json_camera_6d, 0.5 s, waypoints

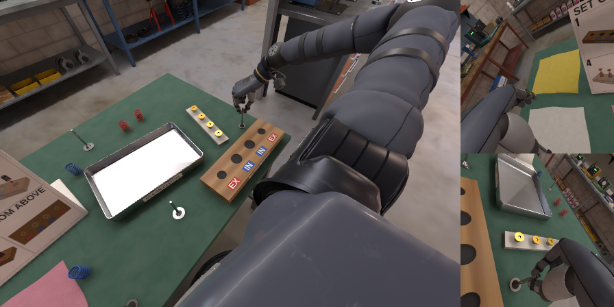R 47 -164 709, 0 57 82, -100 7 -5, 0, tips 15 38 124, 16 55 126, 6 45 65, -10 41 58, -21 41 52. L -605 433 103, 0 57 82, 100 7 -5, 96, tips 15 12 123, 21 -106 124, 4 -106 125, -13 -107 122, -28 -104 102. Base. Head -50 55. Camera 574, 0 -57 -82
{"right": {"position": [0.047, -0.164, 0.709], "rotation": [0.085, 0.819, -0.568, -0.996, 0.072, -0.045], "gripper": 0.000, "thumb": [0.015, 0.038, 0.124], "index": [0.016, 0.055, 0.126], "middle": [0.006, 0.045, 0.065], "ring": [-0.010, 0.041, 0.058], "little": [-0.021, 0.041, 0.052]}, "left": {"position": [-0.605, 0.433, 0.103], "rotation": [0.092, -0.816, 0.571, 0.996, 0.075, -0.053], "gripper": 0.096, "thumb": [0.015, 0.012, 0.123], "index": [0.021, -0.106, 0.124], "middle": [0.004, -0.106, 0.125], "ring": [-0.013, -0.107, 0.122], "little": [-0.028, -0.104, 0.102]}, "base": [0.000, 0.000, 0.000], "head": [-0.872, 0.959]}

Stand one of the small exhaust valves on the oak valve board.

{"right": {"position": [0.047, -0.180, 0.686], "rotation": [0.081, 0.815, -0.573, -0.997, 0.066, -0.047], "gripper": 0.000, "thumb": [0.016, 0.044, 0.122], "index": [0.017, 0.049, 0.123], "middle": [0.006, 0.045, 0.065], "ring": [-0.010, 0.041, 0.058], "little": [-0.021, 0.041, 0.052]}, "left": {"position": [-0.605, 0.433, 0.103], "rotation": [0.092, -0.816, 0.571, 0.996, 0.075, -0.053], "gripper": 0.096, "thumb": [0.015, 0.012, 0.123], "index": [0.021, -0.106, 0.124], "middle": [0.004, -0.106, 0.125], "ring": [-0.013, -0.107, 0.122], "little": [-0.028, -0.104, 0.102]}, "base": [0.000, 0.000, 0.000], "head": [-0.871, 0.959]}
